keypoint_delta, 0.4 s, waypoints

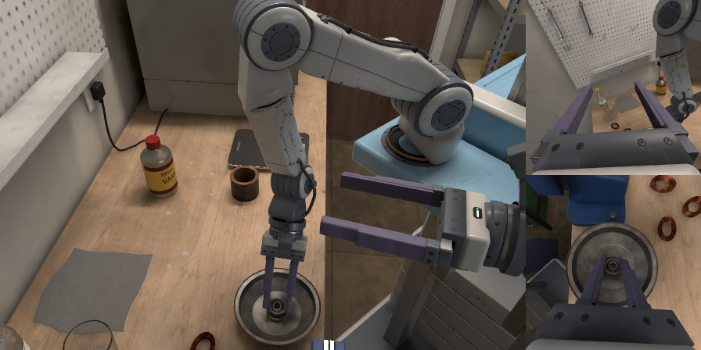R 22 735 442, -11 84 -53, -98 0 20, 30. L 83 329 318, -93 7 36, 37 17 91, 80. Camera 775, 0 67 74, 100 1 0

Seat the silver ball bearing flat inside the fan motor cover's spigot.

R500509502469494495528494483 L500500500
